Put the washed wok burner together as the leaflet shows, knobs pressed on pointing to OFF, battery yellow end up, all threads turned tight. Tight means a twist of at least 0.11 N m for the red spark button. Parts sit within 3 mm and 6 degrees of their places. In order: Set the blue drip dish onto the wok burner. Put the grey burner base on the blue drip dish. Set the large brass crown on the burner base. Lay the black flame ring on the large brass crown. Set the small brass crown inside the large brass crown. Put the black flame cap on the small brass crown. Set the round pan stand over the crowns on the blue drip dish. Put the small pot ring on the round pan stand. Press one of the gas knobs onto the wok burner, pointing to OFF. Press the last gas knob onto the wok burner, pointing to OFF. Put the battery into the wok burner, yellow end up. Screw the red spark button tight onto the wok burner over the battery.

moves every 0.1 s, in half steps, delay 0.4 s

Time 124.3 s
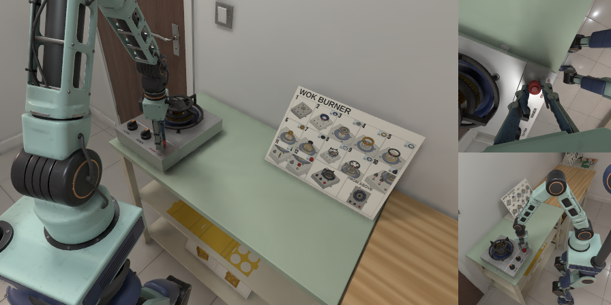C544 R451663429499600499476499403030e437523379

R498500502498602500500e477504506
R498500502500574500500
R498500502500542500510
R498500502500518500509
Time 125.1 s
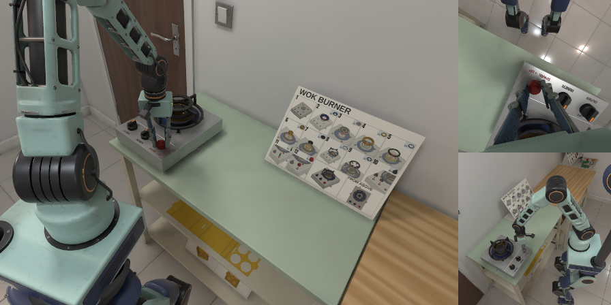C544 R451663429499600499400499499033e427524381

R500500498500414500500
R500500500500394502500
R500500500500390502500
R502502500500390500500
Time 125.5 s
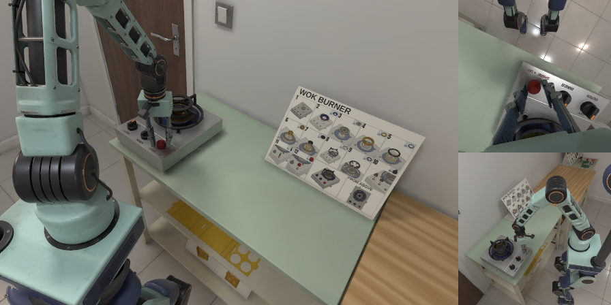C544 R451663429499600499400499493039e428524381

R500500500502392500500
R500500500502392502500
R500500498500392502500
R500500500500392500500
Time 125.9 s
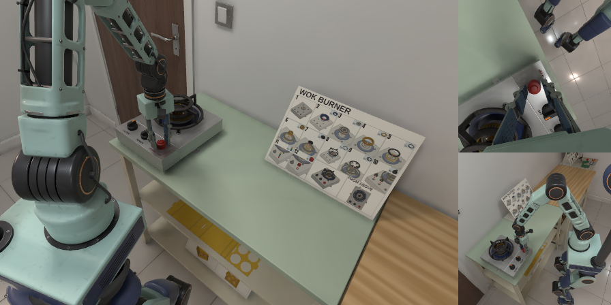C544 R451663429499600498435498424039e435523380

R500500500500392500500
R500500500500392500500e536502493
R500500500500392502500
R500500500500392502500
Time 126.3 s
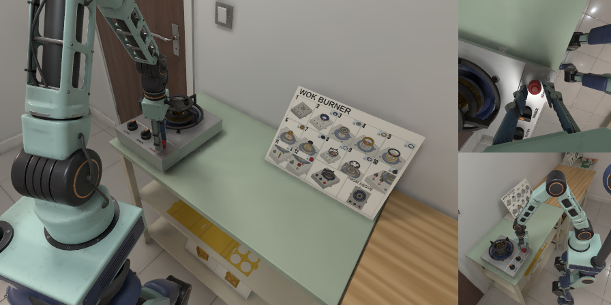C544 R451663429499600498512499401039e441523378

R500502500500392502500
R500502500500392500500
R502500500502392500500
R500500498502392502500
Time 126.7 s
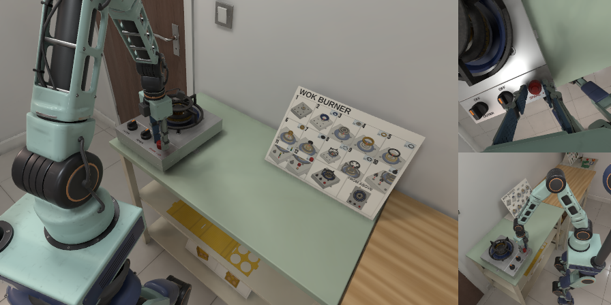C544 R451663429499600498582500442039e448523377

R500500498500392502500
R500500500500392500500
R500500502500392500500
R500500500500392500500e542514494
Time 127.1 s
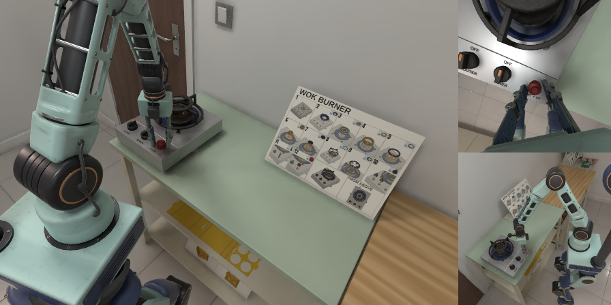C544 R451663429500600499599501511039e453524376

R500502500500394502500
R500502498500392502500
R500500500500392502500
R500500500500392500500
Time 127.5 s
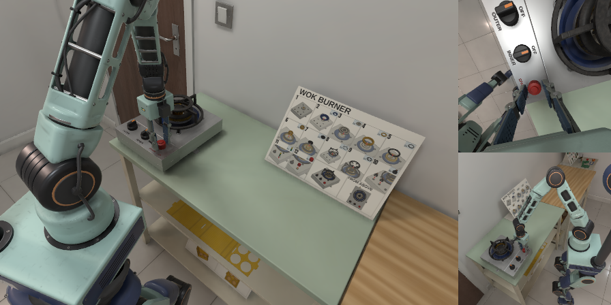C544 R451663429500600498550502587039e462527374

R500500500502392500500
R500500498500392502500
R500500500500392502500
R500502500500392502500
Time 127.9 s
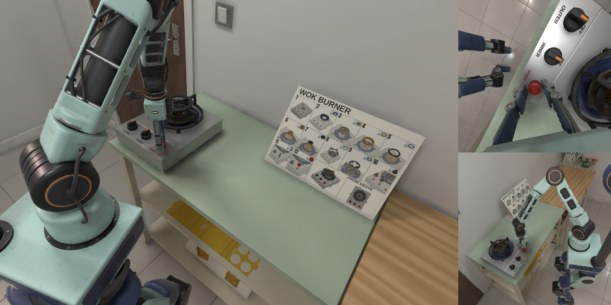C544 R451663429499600498470502595039e471530372

R500502498500400502487e544532492
R500500500502436500500
R500500500502476500500
R500500500500496500493
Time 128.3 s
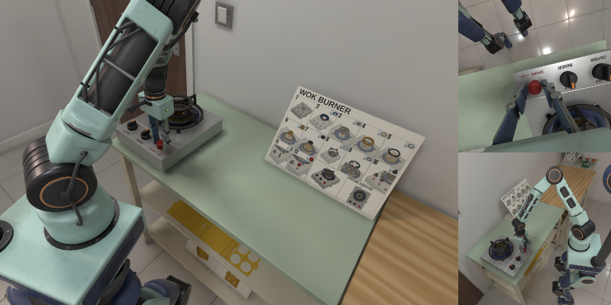C544 R451663429499600498409500542039e480536370

hold
hold
R500500500500546500500
R500500500500592500500
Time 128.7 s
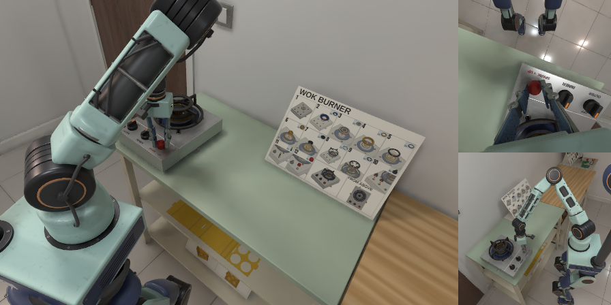C544 R451663429499600499400499504030e484539369

R500500500498610498500
R500500500498608498500
R500500500498610498500
R500500500498610498500
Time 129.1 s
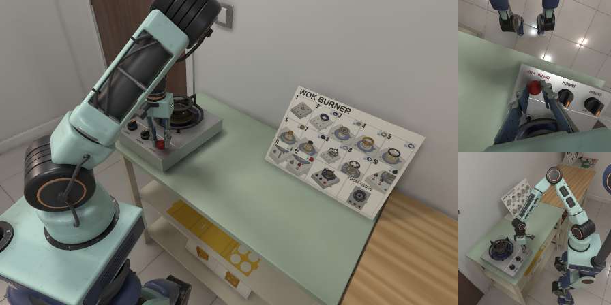C544 R451663429499600499404499528029e480536370

R500500500498610498500
R500500500498608498500
R500500500498608498500e466488510
R500498500498610500500
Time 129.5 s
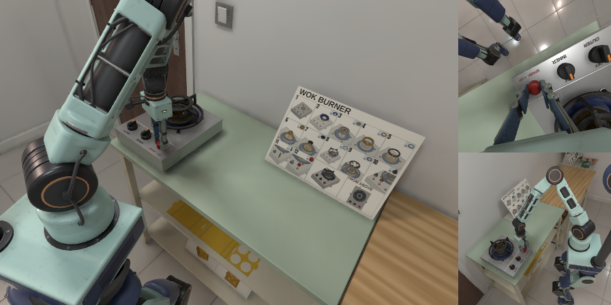C544 R451663429499600499457500590029e470530372

R500498500498610500500
R500498500496608499500
R500498500498610500500
R500498500498608500500
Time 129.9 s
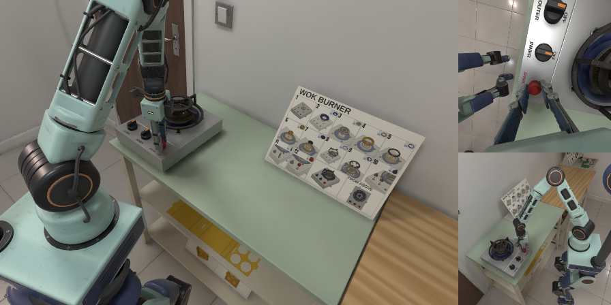C544 R451663429499600499538501593029e462526373

R500498500498610500500
R500498500498610500500
R500498500498610500500
R500498500498608500500
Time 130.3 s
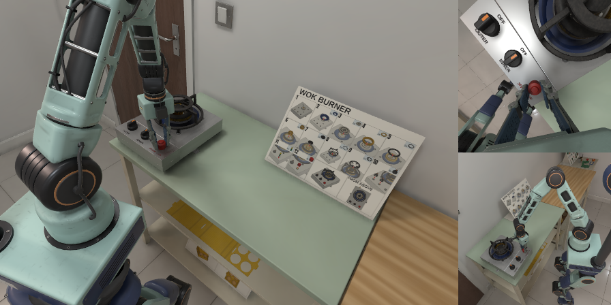C544 R451664429499600499594501535029e454524375

R498498500500608500500
R498498500500610498500
R498498500498610500500
R498498502498610500500
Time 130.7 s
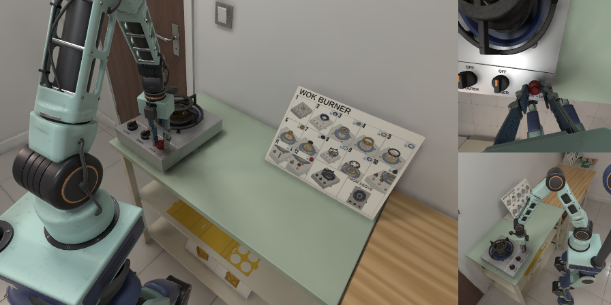C544 R451664429499600499588500453029e447523377

R498498502498610498500
R498498502498608498500
R498498502498610500500e477500506
R498498502498608500500
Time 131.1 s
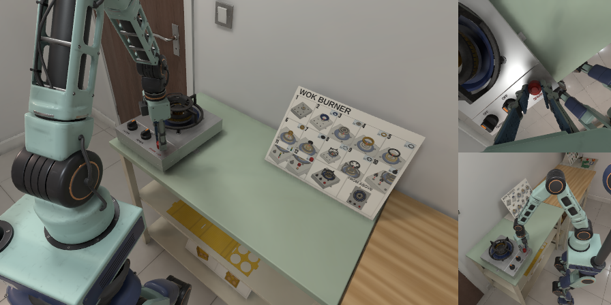C544 R452664429499600499524499403029e440523379

R498498502498608500500
R498498502498610500500
R498498502498610500500
R498498502498602500500
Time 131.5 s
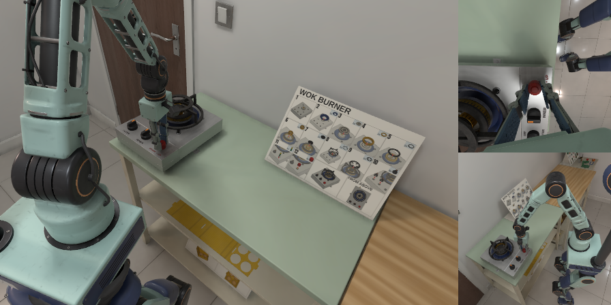C544 R452664429499600499444499417029e434523380

R498498502500574500500
R498498502500542500510
R498498502500518500500
hold
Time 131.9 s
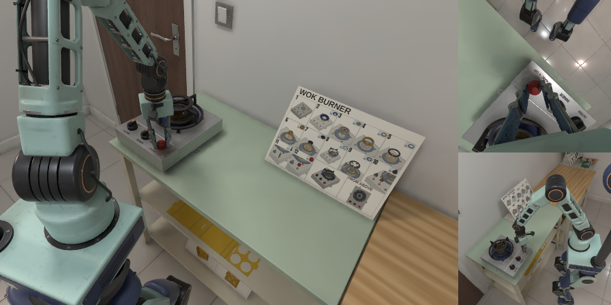C544 R452664429499600499401499485029e427524382

hold
R500500498500492500500
R500500500500452500500
R500500500500412500500
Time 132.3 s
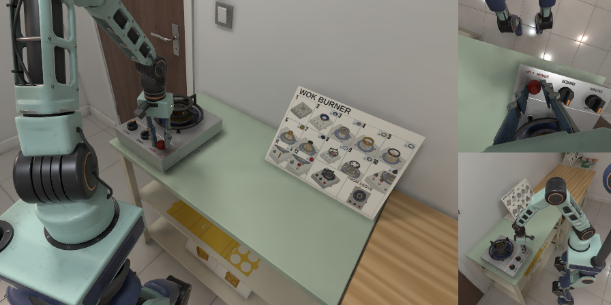C544 R451663429499600499401500514040e425524382

R502500500500394502500
R502500500500392502500
R502500500500390500500
R500500500502390500500e536496491
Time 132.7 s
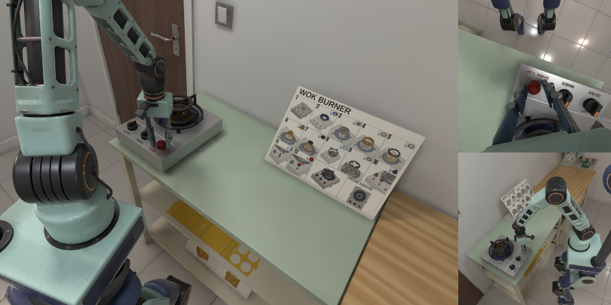C544 R451663429500600499401499489040e428524381

R500500498502390502500
R500500498500392502500
R498500500500392500500
R500500500500392500500
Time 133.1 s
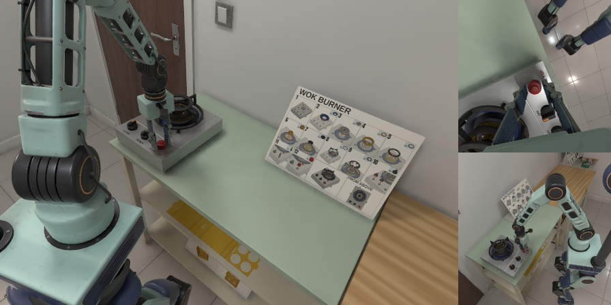C544 R451663429500600498441499419040e435523380

R502500500500390502500
R500500500500390502500
R500502500500392500500
R500502500500392500500
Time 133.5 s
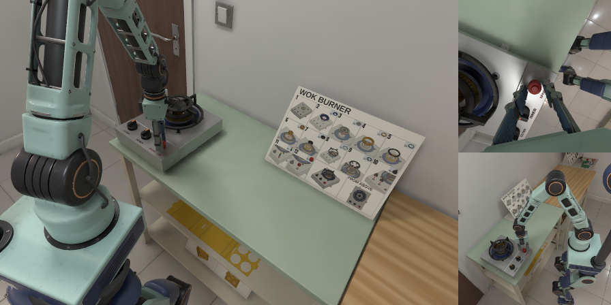C544 R451663429499600499510499401040e440523379

R500500500500390502500e538506491
R500500500502392502500
R500500500502392502500
R500500500500392500500
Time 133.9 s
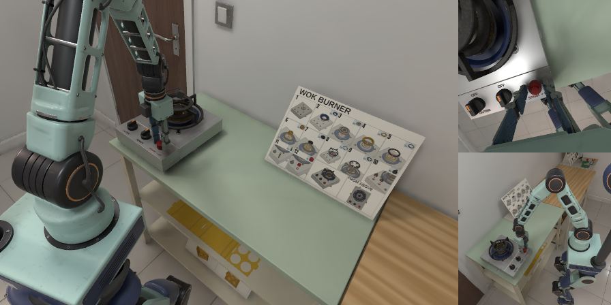C544 R451664429500600498581499441040e446523377

R500500500500390500500
R500500498500390502500
R500500498500392502500
R500500500500392500500
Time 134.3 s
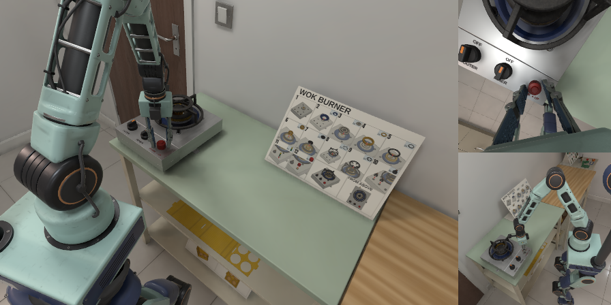C544 R451664429499600499595501530040e456525375

R500500500502392500500e542516492
R500502500500392502500
R502502500500390502500
R500500500500390500500
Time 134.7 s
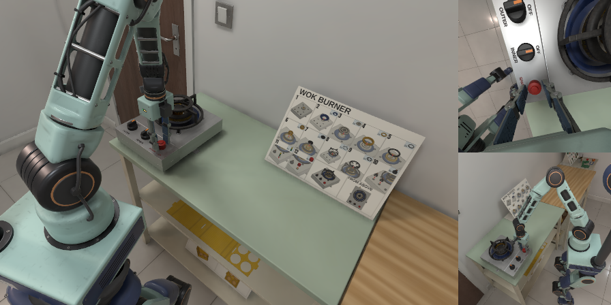C544 R451663429499600498541502591040e463527374

R500500498502390500500
R500502500500392502500
R500502500500392502500
R500500500500398502486e545530490
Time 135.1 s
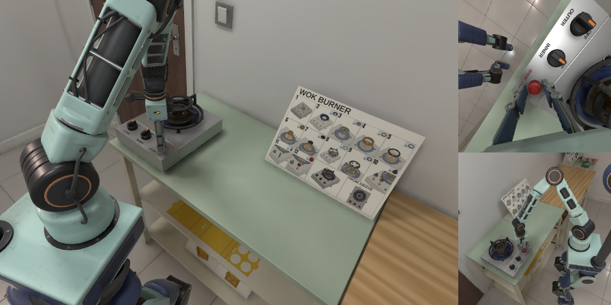C544 R451664429499600498460501592040e473531372

R500500498500436500500
R500500500500476500500
R498500500500494500500
hold
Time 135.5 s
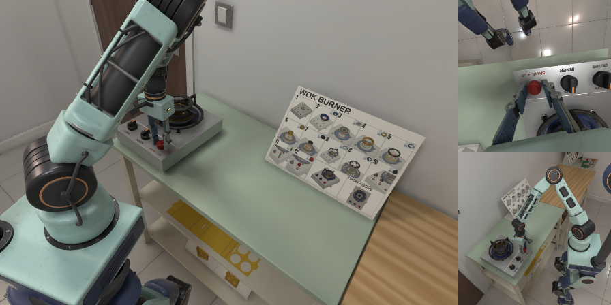C544 R451664429499600498405500532040e482537370

hold
R500500500500502500494
hold
hold
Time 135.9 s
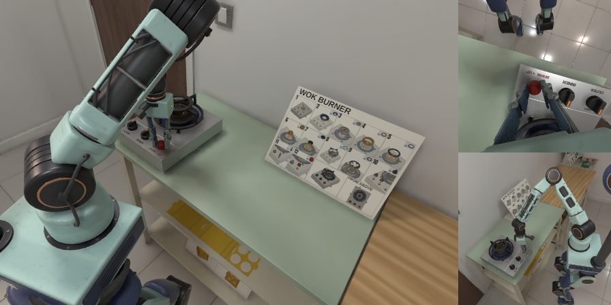C544 R451664429499600498401500512030e483538370

R500500500500544500500
R500500500500588500500
R500500500500604498500
R500500500500604498500
